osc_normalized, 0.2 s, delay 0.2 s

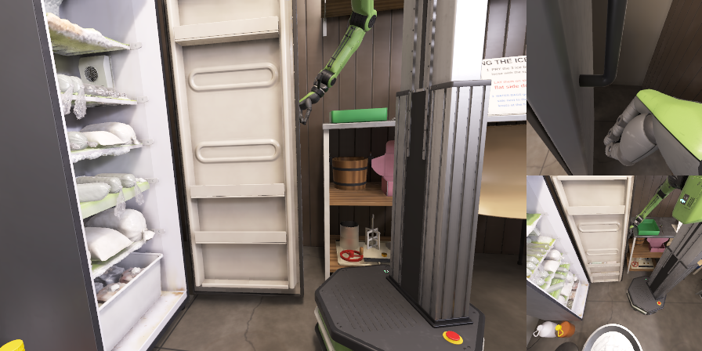R 199 -450 882, 14 40 -91, 81 -57 -12, 0, tips 14 39 124, 21 48 125, 4 49 125, -12 51 122. Base. Camera 492 836 882, -7 -98 -19, -100 8 -5

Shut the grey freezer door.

[0.156, -0.112, 0.207, 0.085, -0.086, 0.126, 1.00, 0.000, 0.000, 0.000, 0.000, 0.000, 0.000, 0.000, 0.000, 0.000, 0.000, 0.000, 0.000, 0.000, 0.000, 0.000]
